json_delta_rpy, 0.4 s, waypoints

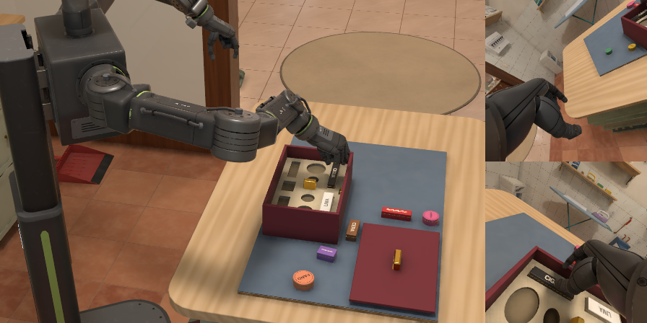R 590 -265 112, 21 9 -97, 82 -56 13, 13, tips 13 22 104, 13 57 105, 5 36 61, -9 34 53, -18 33 48. L 464 198 212, 0 0 -100, -98 22 0, 32, tips 13 -8 104, 12 -70 106, 5 -37 62, -9 -34 55, -18 -33 50. Base. Camera -162 -1744 1180, 28 79 -54, 94 -34 -2

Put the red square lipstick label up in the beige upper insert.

{"right": {"position": {"x": 12.5, "y": -16.6, "z": 24.0}, "rotation": {"roll": -0.7, "pitch": 1.5, "yaw": -0.2}, "thumb": {"thumb_x": 0.2, "thumb_y": 0.2, "thumb_z": 0.0}, "index": {"index_x": -0.1, "index_y": -0.2, "index_z": 0.0}, "middle": {"middle_x": 0.0, "middle_y": 0.2, "middle_z": 0.6}, "ring": {"ring_x": 0.0, "ring_y": 0.0, "ring_z": 2.3}, "little": {"little_x": 0.0, "little_y": -0.1, "little_z": 1.1}}, "left": {"position": {"x": -0.3, "y": 0.1, "z": -0.4}, "thumb": {"thumb_x": -0.2, "thumb_y": 0.6, "thumb_z": 0.0}, "index": {"index_x": 0.0, "index_y": 0.1, "index_z": 0.0}, "middle": {"middle_x": 0.0, "middle_y": 0.0, "middle_z": -0.2}, "ring": {"ring_x": -0.1, "ring_y": 0.2, "ring_z": -0.9}, "little": {"little_x": 0.3, "little_y": 0.0, "little_z": 0.2}}, "base": {"forward": -0.1, "left": -0.1, "turn_left": 0.0}}
